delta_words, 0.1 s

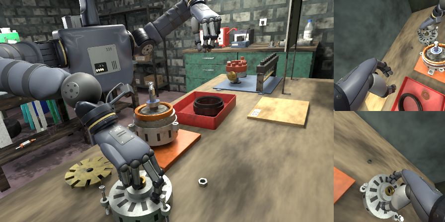R -83 295 346, 0 100 0, 82 0 -57, 65, tips 15 7 125, 23 87 126, 6 87 125, -10 40 67, -21 39 60. L 112 72 709, 0 100 0, -39 0 92, 29, tips 15 -25 124, 23 -69 125, 6 -69 125, -9 -40 66, -21 -39 60. Camera 345, -3 37 93, 100 9 0

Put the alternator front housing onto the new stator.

R up 1 close 6t500503500i500497500m500495500r500500500l500500500 L right 0 close 1t500500500i500500500m500500500l500500500
